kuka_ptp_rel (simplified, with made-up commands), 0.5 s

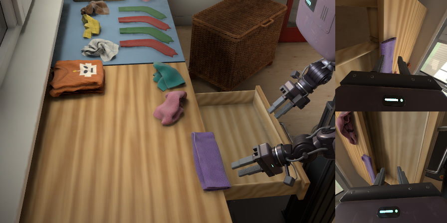R joints -39 40 -73 102 64 -8 -61, 89 -140 829, 67 9 -74, -74 -1 -67, 33. L joints -29 33 -51 100 38 -7 -63, 299 112 831, 80 -20 -57, 58 0 82, 38. Torso joints 888. Base. Camera 645 842 1717, -12 -75 -65, -99 13 3

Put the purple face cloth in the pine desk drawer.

R: PTP_REL {A1 7.70, A2 -2.90, A3 2.68, A4 -2.11, A5 -5.10, A6 1.26, A7 -0.54}
R: GRIP(35.5)
L: PTP_REL {A1 0.50, A2 -3.48, A3 -1.16, A4 -5.77, A5 2.37, A6 6.11, A7 -0.29}
